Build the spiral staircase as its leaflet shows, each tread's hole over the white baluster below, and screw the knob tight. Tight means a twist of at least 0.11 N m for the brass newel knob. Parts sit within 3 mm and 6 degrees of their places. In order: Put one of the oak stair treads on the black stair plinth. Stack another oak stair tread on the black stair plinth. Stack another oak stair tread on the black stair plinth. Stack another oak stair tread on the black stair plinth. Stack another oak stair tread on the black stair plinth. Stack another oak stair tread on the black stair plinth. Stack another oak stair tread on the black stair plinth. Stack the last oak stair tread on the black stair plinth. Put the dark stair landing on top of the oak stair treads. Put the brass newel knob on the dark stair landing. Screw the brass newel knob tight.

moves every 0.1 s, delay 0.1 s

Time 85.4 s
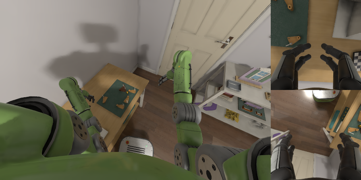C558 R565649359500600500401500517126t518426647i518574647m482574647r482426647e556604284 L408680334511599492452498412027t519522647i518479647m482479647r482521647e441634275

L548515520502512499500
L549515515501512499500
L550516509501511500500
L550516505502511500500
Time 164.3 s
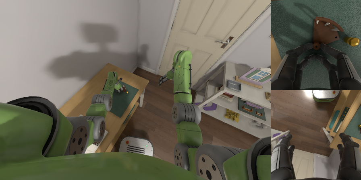C558 R565649358500600500401500517126t518426647i518574647m482574647r482426647e555604284 L454712382504600506581500442014t519516646i518486646m482494647r482506647e452622306

Lt500483492i500525487m500528483r500473483
Lt500483492i500525487m500529482r500472483
Li500525488m500529483
Lr500473484
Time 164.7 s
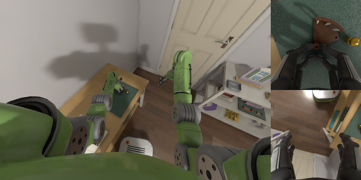C558 R565649358500600500401500517126t518426647i518574647m482574647r482426647e556604284 L454712382504600506581500442012t519515646i518487645m482495646r482505646e452622306

hold
L500497499
L500485499
L500471498
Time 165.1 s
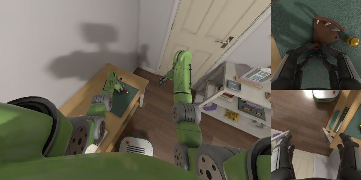C558 R565649358500600500401500517126t518426647i518574647m482574647r482426647e555604284 L454711382504600505581500442012t519515646i518487645m482496647r482505646e452622306

L497460495500497500500
L493456491499493499500
L484461482499485499500
L476469474498477499500
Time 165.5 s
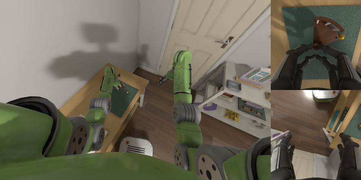C558 R565649358500600500401500517126t518426647i518574647m482574647r482426647e555604284 L450693379504600507588500452011t519515646i518487645m482496647r482505646e450620298

L471477469497471499500
L468482468497469499500
L467485467497469500500
L468486468497469500500
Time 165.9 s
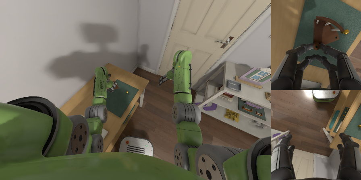C558 R565649359500600500401500517126t518426647i518574647m482574647r482426647e556604284 L437684366503600505600497494011t519515646i518487645m482496647r482505646e447622286

L469486469497468499500
L468486469497468499500
L467487469497468500500
L467487470497468500500
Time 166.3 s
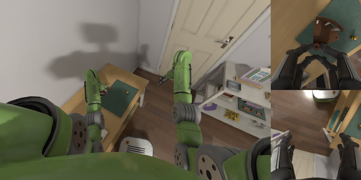C558 R565649359500600500401500517126t518426647i518574647m482574647r482426647e556604284 L423678353502600504592496539011t519515646i518487645m482496647r482505646e445622277

L467487470497468500500
L467487471497468501500
L466487471497468501500
L465486471498468501500
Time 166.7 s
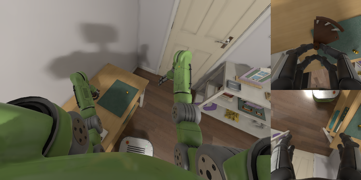C558 R565649359500600500401500517126t518426647i518574647m482574647r482426647e556604284 L409673341501600502564498577011t519515646i518487645m482496647r482505646e443621272

L466487472498468501500
L465487472498468501500
L464487472498468501500
L464487473498468501500
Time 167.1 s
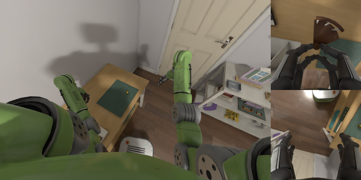C558 R565649359500600500401500517126t518426647i518574647m482574647r482426647e556604284 L396668331500600501527499596011t519515646i518487645m482496647r482505646e441620270

L464487473498468501500
L463487473498469501500
L462487473498469501500
L462487472499468502500
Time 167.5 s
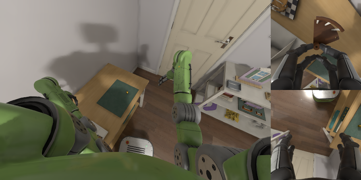C558 R565649359500600500401500517126t518426647i518574647m482574647r482426647e556604284 L378662318500600498475502597011t519515646i518487645m482496647r482505646e434618270

L462487472499469502500
L462488472499469502500
L461490472499468502500
L460493471499468503500
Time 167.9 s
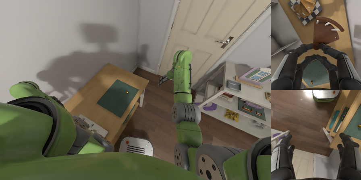C558 R565649359500600500401500517126t518426647i518574647m482574647r482426647e556604284 L361657307499600497433502574011t519515646i518487645m482496647r482505646e425616270

L460497471499469503500
L461499472499470503500
L464500474500472503500
L469501477500476502500
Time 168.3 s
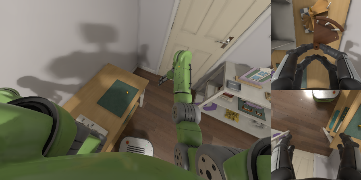C558 R565649359500600500401500517126t518426647i518574647m482574647r482426647e556604284 L344657295498600495407500537011t519515646i518487645m482496647r482505646e414615270

L477503481500482502500
L484503486500487502500
L492502493500493502500
L498500497
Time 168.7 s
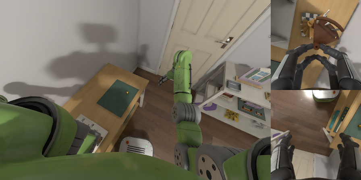C558 R566649359500600500401500517126t518426647i518574647m482574647r482426647e556604285 L336658289497600495402498517011t519515646i518487645m482496647r482505646e409616269

hold
hold
hold
L502500492499499500500
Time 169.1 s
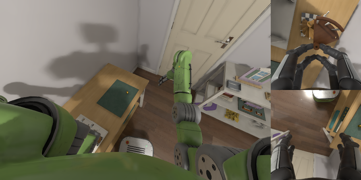C558 R566649359500600500401500517126t518426647i518574647m482574647r482426647e556604284 L336658289497600494402498517011t519515646i518487645m482496647r482505646e409616269

L504500484
L505500479499498500500
L505501477499498500500
L505501477499498500500
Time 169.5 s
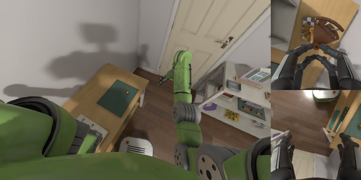C558 R566649359500600500401500517126t518426647i518574647m482574647r482426647e556604284 L337659283497600493401498515011t519515646i518487645m482496647r482505646e411617267

L504501479498498501500
L504501483
L503500487499499500500
L502500491
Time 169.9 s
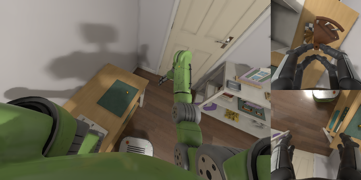C558 R565649359500600500401500517126t518426647i518574647m482574647r482426647e556604285 L339660275496600491401497513011t519515646i518487645m482496647r482505646e413618264

L501500494500499500500
L501502497
L501505498
L502505499499502500500
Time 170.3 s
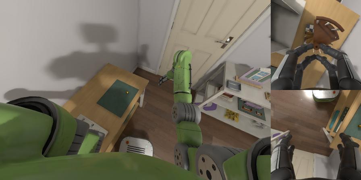C558 R565649359500600500401500517126t518426647i518574647m482574647r482426647e556604285 L339660273496600491401498512011t519515646i518487645m482496647r482505646e414619263

L502505499499504500500
L502506499500504500500
L502506499500503499500
L501503499500502500500
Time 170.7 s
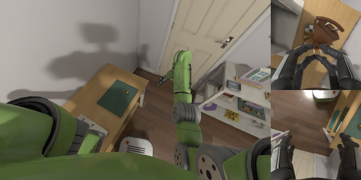C558 R566649359500600500401500517126t518426647i518574647m482574647r482426647e556604284 L339663273497599490401498516011t519515646i518487645m482496647r482505646e414620263

hold
hold
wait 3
L502499498
hold
